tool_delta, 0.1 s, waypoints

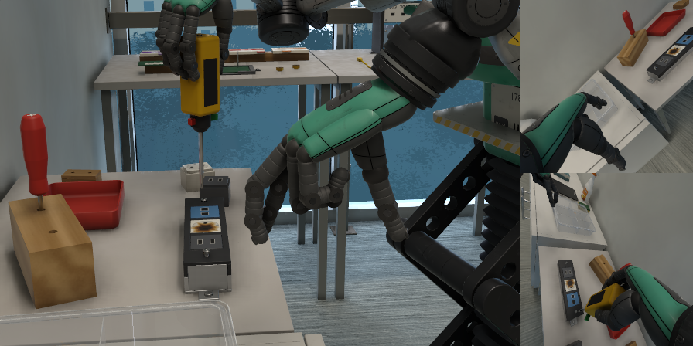R -78 157 980, -2 100 1, -64 0 -77, 36, tips 15 20 124, 21 71 126, 4 71 126, -12 71 122, -28 67 109. L 58 233 582, 0 100 0, 100 0 -9, 96, tips 15 12 123, 24 -105 125, 6 -106 126, -10 -40 66, -21 -39 60. Base. Camera 394, 0 30 95, 100 1 0

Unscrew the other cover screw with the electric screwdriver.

R500500501500500499486t502540485i499477493m500487495r501493498l500500500 L500500500500500499500t500500501i500500500m500500500l500500500 B500499500
